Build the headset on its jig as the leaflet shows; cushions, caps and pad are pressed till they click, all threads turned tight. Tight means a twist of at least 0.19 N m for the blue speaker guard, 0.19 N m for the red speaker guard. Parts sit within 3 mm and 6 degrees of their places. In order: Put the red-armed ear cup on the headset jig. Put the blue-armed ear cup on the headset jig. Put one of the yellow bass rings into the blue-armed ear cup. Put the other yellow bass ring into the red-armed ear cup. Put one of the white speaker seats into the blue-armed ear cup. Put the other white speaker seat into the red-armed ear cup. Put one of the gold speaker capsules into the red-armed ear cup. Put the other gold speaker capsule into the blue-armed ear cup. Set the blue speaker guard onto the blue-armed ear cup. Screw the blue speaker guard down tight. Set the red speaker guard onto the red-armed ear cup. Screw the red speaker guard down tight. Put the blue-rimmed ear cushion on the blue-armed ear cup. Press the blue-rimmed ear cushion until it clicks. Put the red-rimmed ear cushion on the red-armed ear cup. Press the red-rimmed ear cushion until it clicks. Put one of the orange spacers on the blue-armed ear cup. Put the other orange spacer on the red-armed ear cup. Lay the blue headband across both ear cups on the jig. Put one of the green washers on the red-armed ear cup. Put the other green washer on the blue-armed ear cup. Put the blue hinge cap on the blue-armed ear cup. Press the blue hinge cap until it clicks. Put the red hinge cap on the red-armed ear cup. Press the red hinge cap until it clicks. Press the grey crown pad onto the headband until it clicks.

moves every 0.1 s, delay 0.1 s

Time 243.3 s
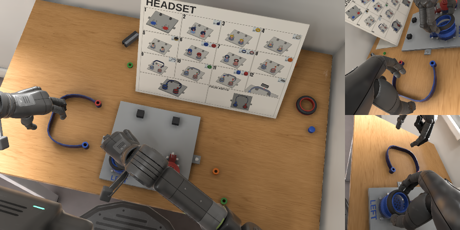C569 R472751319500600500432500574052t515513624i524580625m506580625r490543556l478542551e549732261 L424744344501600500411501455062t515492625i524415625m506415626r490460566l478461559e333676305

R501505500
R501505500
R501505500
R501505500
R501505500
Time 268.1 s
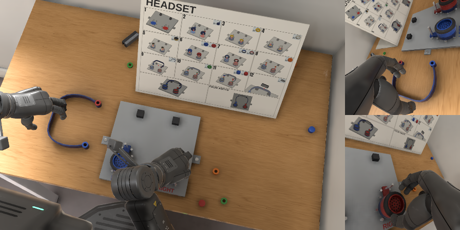C569 R505750312501600500579499561042t515518624i524576625m507575625r490540566l478539559e515743237 L424744344501600500411501455062t515492625i524415625m506415626r490460566l478461559e333676305

Ri500499500m500499500
Rt500502500i500497500m500498500
Ri500497500
Rt500501500i500499500m500499500
Rt500502500i500499500m500499500
Rt500507499i500496500m500497500r500500499l500500499
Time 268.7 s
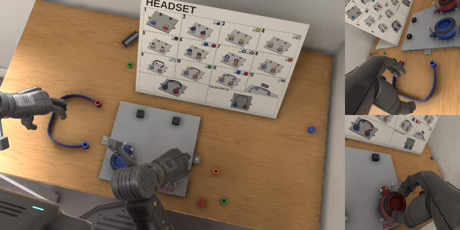C569 R505750312501600500579499561037t515520624i524573625m506572625r490540566l478539559e515743237 L424744344501600500411501455062t515492625i524415625m506415626r490460566l478461559e333676305

Rt500502500i500499500m500499500r499500500l501500500
hold
Rt500497500i500501500r500500501l500500501
Rm500501500
Rt500499500
R501501501500500501500
R501504501
R502505501500500501500
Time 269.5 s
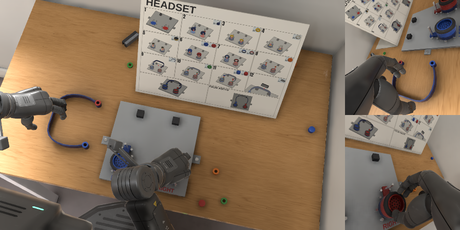C569 R504751312500600500579500561035t515522624i524572625m506572625r490540566l478539560e515743236 L424744344501600500411501455062t515492625i524415625m506415626r490460566l478461559e333676305

R502506501
R501506501
R501508500
R501510500
R501513500t500502500i500502501
